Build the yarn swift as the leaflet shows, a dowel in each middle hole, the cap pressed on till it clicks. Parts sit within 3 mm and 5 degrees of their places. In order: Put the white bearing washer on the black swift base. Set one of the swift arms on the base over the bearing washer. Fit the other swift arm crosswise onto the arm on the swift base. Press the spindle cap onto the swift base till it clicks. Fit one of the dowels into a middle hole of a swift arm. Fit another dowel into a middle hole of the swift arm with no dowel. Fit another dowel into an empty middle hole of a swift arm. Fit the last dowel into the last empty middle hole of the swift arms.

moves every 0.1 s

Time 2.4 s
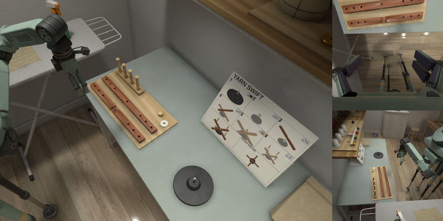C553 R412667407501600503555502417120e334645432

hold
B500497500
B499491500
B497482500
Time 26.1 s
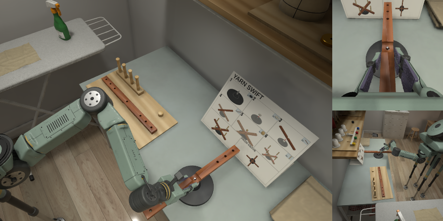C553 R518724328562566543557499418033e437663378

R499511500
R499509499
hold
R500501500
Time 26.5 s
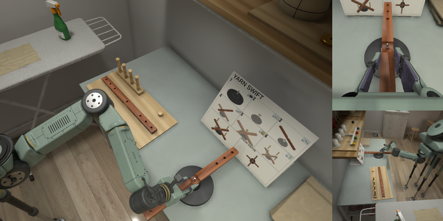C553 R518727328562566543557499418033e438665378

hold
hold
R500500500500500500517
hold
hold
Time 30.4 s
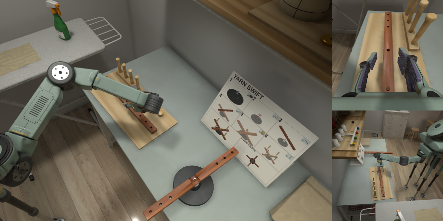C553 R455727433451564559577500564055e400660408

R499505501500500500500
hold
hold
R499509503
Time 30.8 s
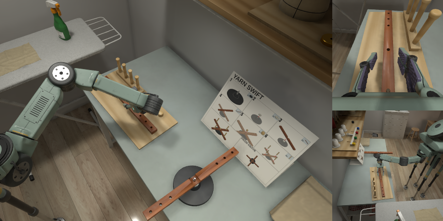C553 R455729433451564559577500564055e400661409

R498517505
R497519506
R497516505
R498509503
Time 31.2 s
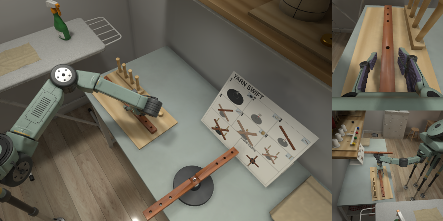C553 R453736435451564559577500564055e400664410

hold
hold
R500500500500501500460
R500500500500501500460
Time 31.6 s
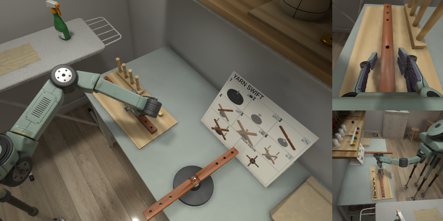C553 R453737436452564560578500563051e399665410

R500500500500500500460
R500500500500500500460
R500500500500500500461
hold
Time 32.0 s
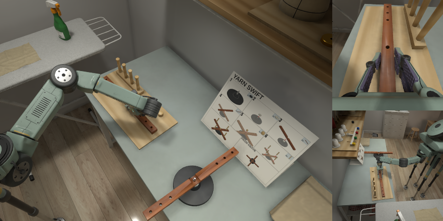C553 R453737436452564560578500563034e399665410

hold
hold
hold
hold
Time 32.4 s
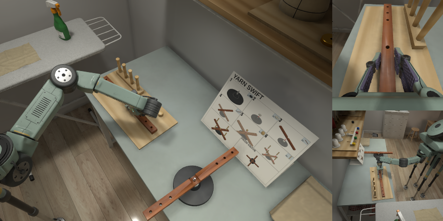C553 R453737436452564560578500563033e399665410

R500485499
R501468499500501500500
R502453498500502500500
R503447496500504500500
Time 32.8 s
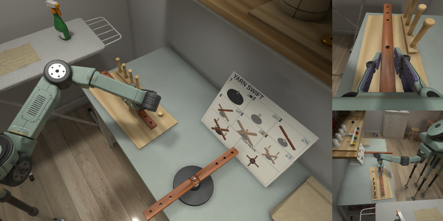C553 R454722435453565560579500561033e397658409

R505443494500506500500
R506445491500508501500
R509454487501513501500
R513466484501517500500
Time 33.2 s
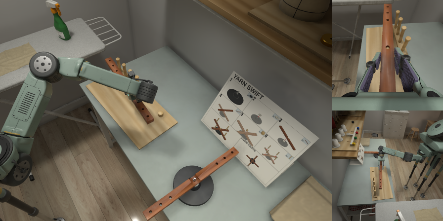C553 R457701430464565567588500547033e393645404

R515477482501519500500
R514487482500519501500e493496500
R515494481500519501500e493506506
R515497482500518500500e494505505
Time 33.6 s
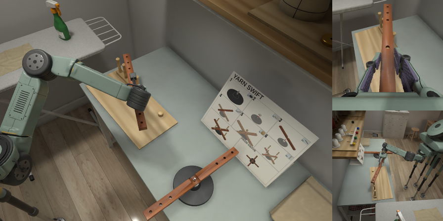C553 R464696422484564575598500520033e389642404

R515499481500519500500e494505505
R515501480500519500500e494512509
R515504481500519500500e494513509
R515505482500519500500
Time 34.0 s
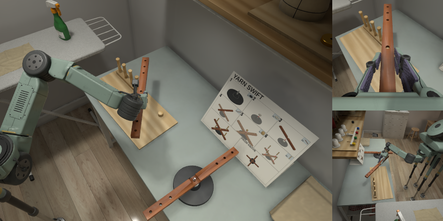C553 R470697414506564576600500492033e386645407

R515504480500519500500e494508506
R514504480500519500500e495518510
R514505481500519500500e495517509
R515505481500519499500
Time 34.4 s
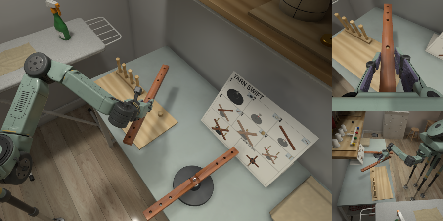C553 R476698407525565572594500467033e384651410

R515504480500519499500
R514504480500519500500e495517508
R515504480500520500500e496525510
R515505481500519500500e495520508
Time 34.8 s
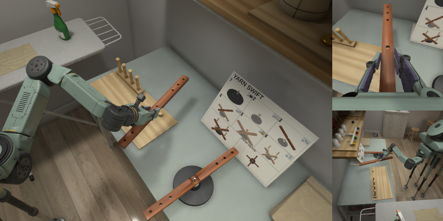C553 R482700398545565561581500441033e381658413

R514504480500519500500
R514504480500519500500
R514504479500519499500
R514504480500519499500
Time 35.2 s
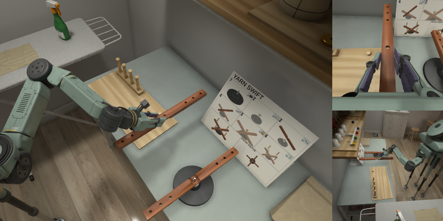C553 R490703388563564544557500418033e379663415

R514504480500519500500
R514504480500519500500
R514504480500519499500
R514504480500519499500
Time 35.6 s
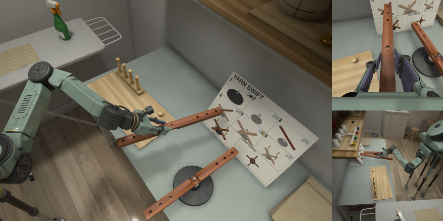C553 R496705380573564524532500405033e377668417

R514504480500519500500
R514504479500520500500
R513504479500520500500
R513504479500519499500e505506500
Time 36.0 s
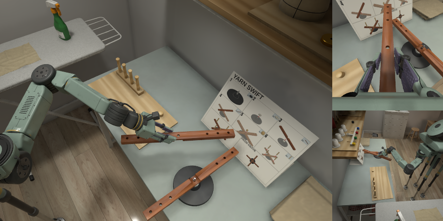C553 R501706372576565505506500400033e378672418

R513504479500519499500
R513503480500519500500
R513502480500519500500
R513502480500519499500
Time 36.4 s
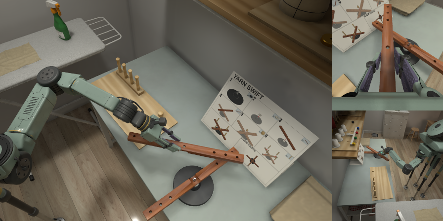C553 R507708362573565480474500403033e382675417

R513502480500519499500
R513502480500519499500
R513501479500519499500
R513500480500519500500
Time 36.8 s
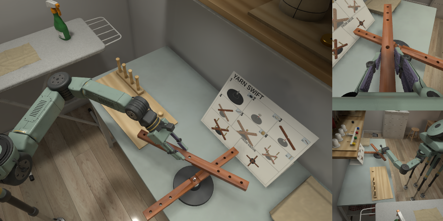C553 R513709353565564459447499415033e390681416

R513500480500519500500
R513500480500518499500
R512499480500519499500
R512501481500518499500
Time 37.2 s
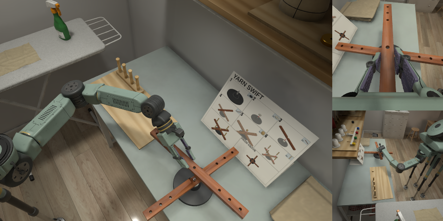C553 R519709345550564442425499434033e403688411

R509509486500513499500
R506518491500508499500
R502520496500504499500
R501516499
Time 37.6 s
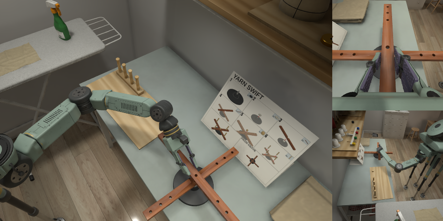C553 R521716341544564437418500442033e409694408

R500508500
hold
hold
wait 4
R500502501500501501500
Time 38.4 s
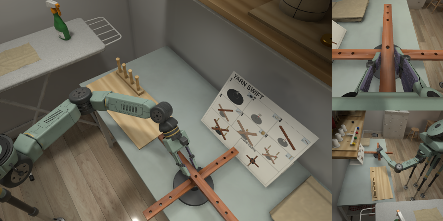C553 R521717341545564437418500442033e409695408

R499505501
R499509501
R500512500
R500514500
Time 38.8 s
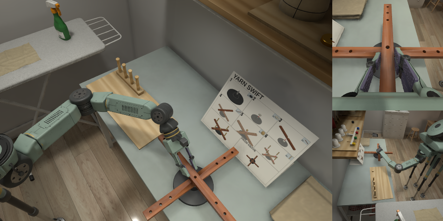C553 R521720341543565437418500443033e409697407

R500514500500501500500
R500508500
R500502500
hold
